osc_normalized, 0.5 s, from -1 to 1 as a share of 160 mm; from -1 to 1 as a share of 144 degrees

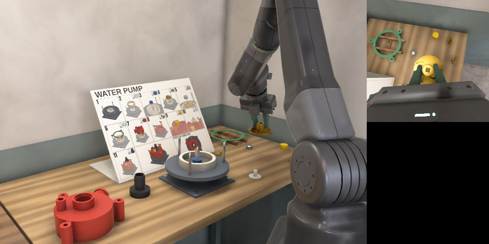R 331 -531 137, -4 -49 -87, -100 9 0, 29. Base. Camera 37 652 484, 43 -86 -28, -89 -46 1

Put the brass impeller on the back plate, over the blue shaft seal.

[0.295, 0.638, 0.279, 0.001, 0.000, 0.008, 0.61, 0.000, 0.000, 0.000]
